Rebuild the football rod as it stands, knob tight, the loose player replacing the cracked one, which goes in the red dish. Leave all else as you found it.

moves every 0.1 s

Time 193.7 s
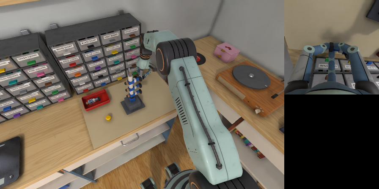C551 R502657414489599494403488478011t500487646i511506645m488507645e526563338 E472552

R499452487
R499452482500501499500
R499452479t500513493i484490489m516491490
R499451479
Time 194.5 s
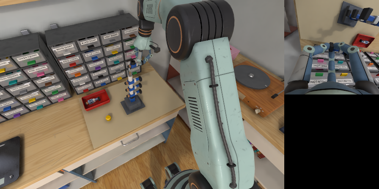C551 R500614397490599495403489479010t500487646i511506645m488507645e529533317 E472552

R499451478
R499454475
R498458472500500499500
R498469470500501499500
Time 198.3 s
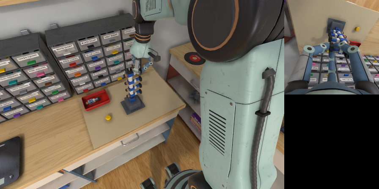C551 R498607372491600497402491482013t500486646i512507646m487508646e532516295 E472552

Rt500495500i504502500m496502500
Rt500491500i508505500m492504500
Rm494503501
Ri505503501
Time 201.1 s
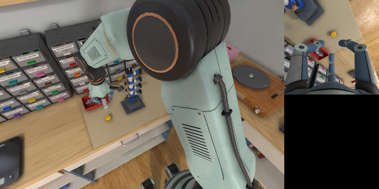C551 R457636343500600500439500421044t500470646i526515647m474515646e512522295 E472552

R493548496500496500500
R494541497500496500500
R496528497
R498517498501499500500
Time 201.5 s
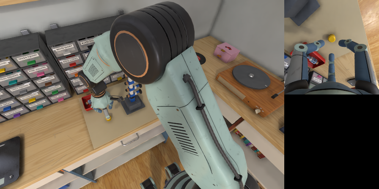C551 R455652342500600500443500418044t500470646i526515647m474515646e505530300 E472552

R499507499
hold
hold
R500504500
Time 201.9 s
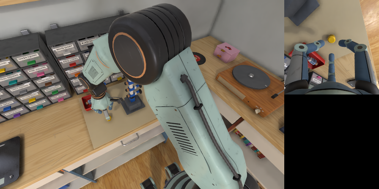C551 R455653342500600500443500418044t500470646i526515647m474515646e504530300 E472552

R500509500
R500516501
R501522501
R501524500
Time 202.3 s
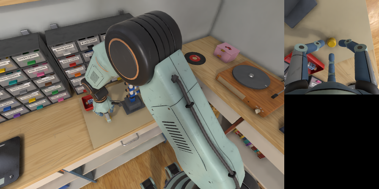C551 R455661342500600500443500418044t500470646i526515647m474515646e502534303 E472552

R500521500
R500516500
R500510500
R500505500
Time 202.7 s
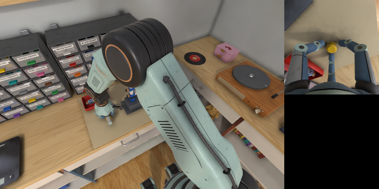C551 R455667342500600500443500418044t500470646i526515647m474515646e499538305 E472552

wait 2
Rt500504500i496498500m504498500
hold
Ri496498500m504498500
Rt500504500i496497500m504498500
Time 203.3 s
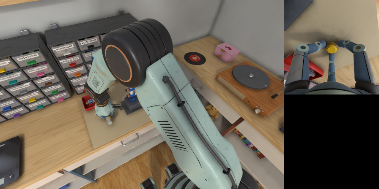C551 R455667342500600500443500418036t500474646i522513647m477513646e499538305 E472552

Rt500504500i496497500m504498500
Ri496497500m504498500
Rt500504500i496498500m504498500
Rt500504500i496498500m504498500
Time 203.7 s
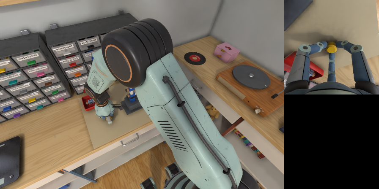C551 R455667342500600500443500418027t500478646i518510647m481511647e499538305 E472552

Rt500501501i499500500m500499500
Rt500503499i493496497m506496497
Rt500508496i487493493m512493493
Rt500512494i483490491m517491491
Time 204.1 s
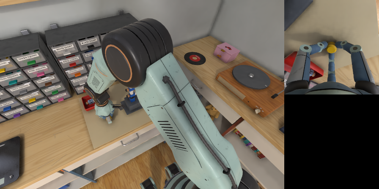C551 R455667342500600500443500418024t500479646i517509646m482510646e499538305 E472552

hold
Ri485491492
hold
hold
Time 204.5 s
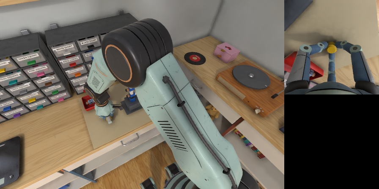C551 R455667342500600500443500418024t500480646i517509646m483510646e499538305 E472552

R500494500
R500487500
R500476500500499500500
R501466500
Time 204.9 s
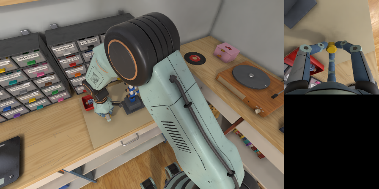C551 R455659342500600500444500417024t500480646i517509646m483510646e501535303 E472552

R506458503500496500500
R510454507500492500500
R513452510499490500500
R516451512500488499500
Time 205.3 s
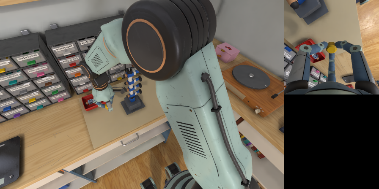C551 R460639345499600500454500411024t500480646i517509646m483510646e510525297 E472552

R517450512500487499500
R516451512500487500500
R515452512500487500500
R517451512500487499500
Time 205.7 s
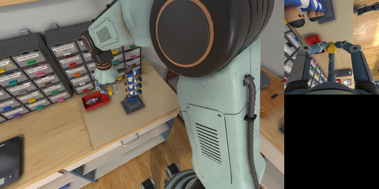C551 R467617350499600500473500404024t500480646i517509646m483510646e520518292 E472552

R516451512500488499500
R516452512500487499500
R518454513500485499500
R521459515500484500500
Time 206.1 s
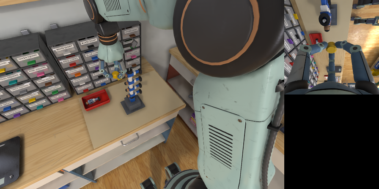C551 R475596356500600500494500400024t500480646i517509646m483510646e526515288 E472552

R523470517500483500500
R524482519500481499500
R523495518500481499500
R520505515500484499500i484492492m514491493
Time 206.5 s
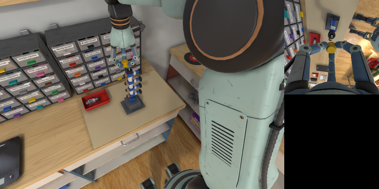C551 R485590364499600500522500402024t500480646i517509646m483510646e529514289 E472552

R512510509500490500500
R505512504500496500500
R501508501
hold
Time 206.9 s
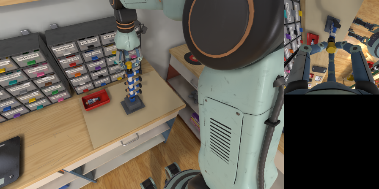C551 R487594366500600500528500404024t500480646i516509646m482510646e529515290 E472552

R500500500501500500500
hold
hold
R500502500
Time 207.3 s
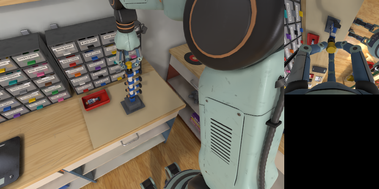C551 R487594366500600500528501404024t500480646i516510646m482510646e529515290 E472552

R500505501
R499507501
R499507500t500512495i485491492m516492493
R500506500
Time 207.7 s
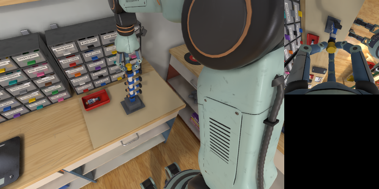C551 R487597366500600500528500404024t500480646i516509646m483510646e529515291 E472552

R500505500
R500503500
hold
hold
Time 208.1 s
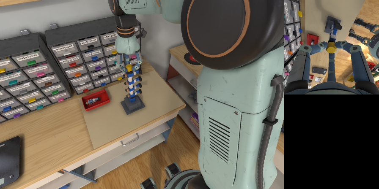C551 R487598366500600500528500404023t500480646i517509646m483510646e529515291 E472552

R500501500500513500500
R500501500499529500500
R500500500499541500500
R500500500500549501500
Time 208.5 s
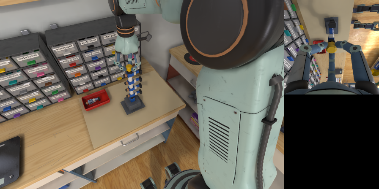C551 R487598366500600500480500402023t500480646i517509646m483510646e529515291 E472552

R500501500500554501500
R500501500499554500500
R500500500499554500500
R500500500500553500500
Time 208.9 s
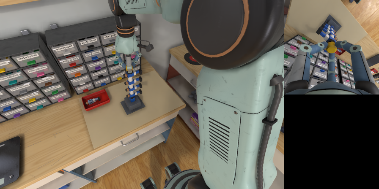C551 R487598366500600500415500448023t500480646i517509646m483510646e529515291 E472552

R500501500500554501500
R500501500500554501500t500512494i484493492m514491492
R500500500499554500500
R500501500499554500500
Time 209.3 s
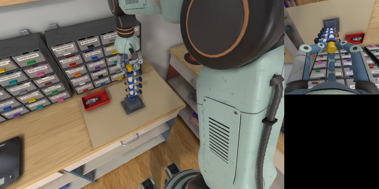C551 R487598366500600500404500527023t500480646i517509646m483510646e529515291 E472552

R500501500500554501500
R500500500500554501500
R500500500499555501500
R500500500499555501500
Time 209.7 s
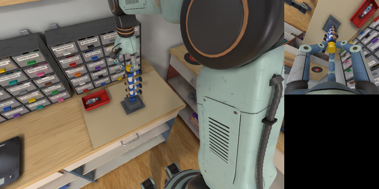C551 R487598366500600500454500589023t500480645i517509646m483510646e529515291 E472552

R500500500500554500500
R500500500500554500500
R500500500500553501500
R500500500500553501500
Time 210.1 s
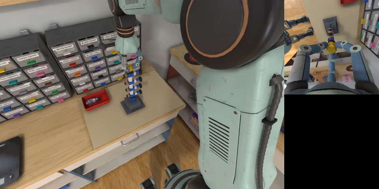C551 R487598366500600500533500594023t500480645i517509646m483510646e529515291 E472552

R500500500500554501500
R500500500499554501500
R500500500499554501500
R500501500500554500500
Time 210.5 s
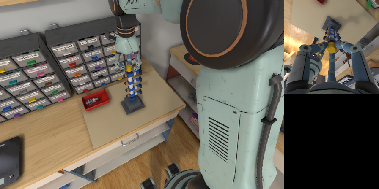C551 R487598366500600500592500539023t500480645i517509646m483510646e529515291 E472552

R500500500500554500500
R500500500500553501500
R500501500500555501500
R500500499500552501500
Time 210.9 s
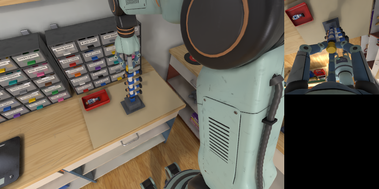C551 R487598366499600500591501460023t500480645i517509646m483510646e529515291 E472552

R500500499499545500500
R500500500499535500500
R500500500500519500500
R500500500
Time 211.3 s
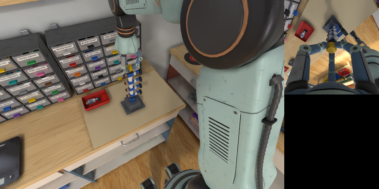C551 R487598366500600500567500426023t500480646i517509646m483510646e529515291 E472552

R500500500500501500500t500511495m514490492
hold
hold
Rt500509496i488494494m511493494
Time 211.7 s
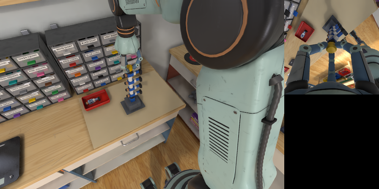C551 R487598366500600500567500425023t500480646i517509646m483510646e529515291 E472552

R500500500500497500500t500503499i496498498m504498498
R500500500500485500500t500499500i501501500m499501500
R500500500501472500500t500497500i503501500m498502500
R500501500501460500500t500495500i504502500m496503500
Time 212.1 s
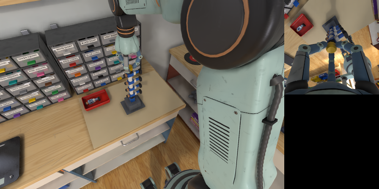C551 R487598366500600500586501449029t500477646i519511646m481511646e529515291 E472552

R499500500500451499500t500494500i506503500m495503500
R500500500500447499500
R500500500500446500500t500498500i503502500
R500500500500446500500
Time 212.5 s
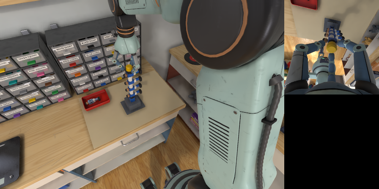C551 R487598366500600500597500525039t500472646i524513646m476514646e529515291 E472552

R500500500500447500500t500500501
R500500500501446499500
R500500500501445499500
R500500500500445500500
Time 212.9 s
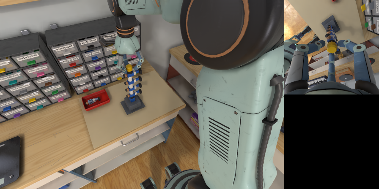C551 R487598366500600500546500589039t500472647i524514646m476514646e529515291 E472552

R500500500500447500500
R500500500500447499500
R500500500500446499500
R499500500500447500500
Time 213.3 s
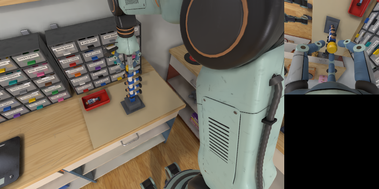C551 R487598366500600500467500594039t500472647i524514646m476514646e529515291 E472552

R500500500500446500500
R500500500501446499500
R500500500501446499500
R500500500500447499500
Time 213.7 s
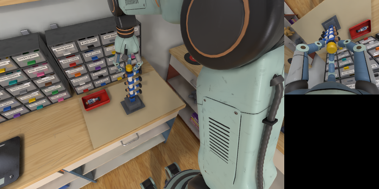C551 R487598366500600500408500540039t500472647i524514646m476514646e529515291 E472552

R500500500500447499500
R500500500500446500500
R500499500500445500500
R500499500500446499500
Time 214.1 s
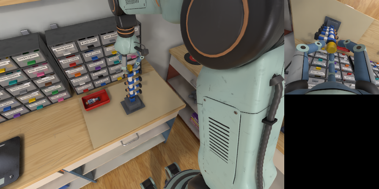C551 R487598366500600500408500460039t500472647i524514646m476514646e529515291 E472552

R500500500501446499500
R499500500501446500500
R500500500500446500500
R500500500500446499500
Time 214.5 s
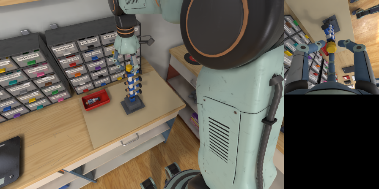C551 R487598366500600500466500406039t500472647i524514646m476514646e529515291 E472552

R500500500500447499500
R500500500500455500500
R500500500500466500500
R500500500501481500500
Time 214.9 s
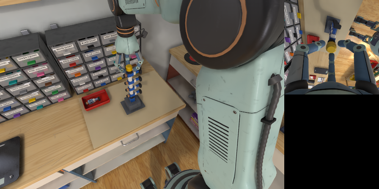C551 R487598366500600500526500403039t500472647i524514646m476514646e528515291 E472552

hold
R500500500500499500500
hold
hold
Rt500506500i496498500m504498500
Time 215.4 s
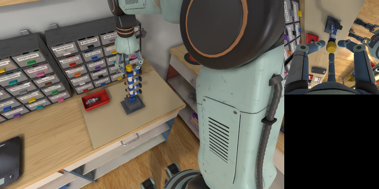C551 R487598366500600500528500404039t500472647i524514646m476514646e529515291 E472552

R500500500500501500500
R500500500500502500500t500506500i496498500m504498500
R500500500500505500500t500506500i496498500m504498500
R500500500500515500500t500506500i496498500m504498500
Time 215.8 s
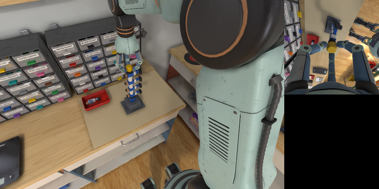C551 R487598366500600500524500403029t500479647i520512647m480512646e528515291 E472552

R500500500500528500500t500503500i496498500m504498500
R500500500500541500500t500503499i497498499m502498499
R500500500500549501500t500508496i490495495m508494496
R499501500500552501500t500513493i484492491m514491492
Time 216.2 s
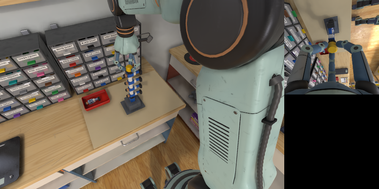C551 R487598366500600500468500405026t500481647i519511647m482511647e529515291 E472552

R500500500499554500500t500514493i482491490m515490491
R500500500499554500500i483491491
R500500500500554501500
R500499499500553501500
